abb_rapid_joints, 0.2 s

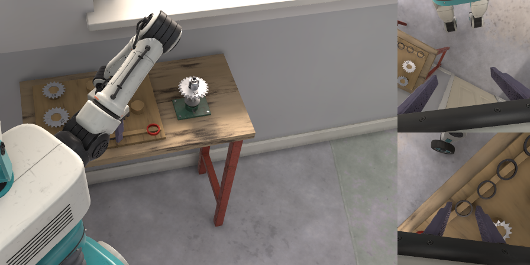R joints 4 121 -54 128 -91 34 -71, 215 -472 34, 0 0 -100, 100 5 0, 57. L joints 141 3 -106 79 -38 91 -111, 371 -37 394, 0 0 -100, 0 100 0, 128. Torso joints 331. Camera -546 210 1403, 32 -51 -80, -79 -61 7
T_ROB_R: MoveAbsJ [4.2,120.9,-54.2,128.5,-90.5,33.9,-70.7], vmax, fine, tool0;
T_ROB_R: g_MoveTo 56.8;
T_ROB_L: MoveAbsJ [140.8,3.0,-106.0,79.0,-38.2,90.8,-111.2], vmax, fine, tool0;
T_ROB_L: g_MoveTo 128.0;
Set_torso [331.2];

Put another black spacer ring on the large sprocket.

T_ROB_R: MoveAbsJ [4.1,120.9,-54.2,128.4,-90.5,33.9,-70.8], vmax, fine, tool0;
T_ROB_R: g_MoveTo 28.8;
T_ROB_L: MoveAbsJ [140.8,2.9,-106.0,78.9,-38.3,90.8,-111.2], vmax, fine, tool0;
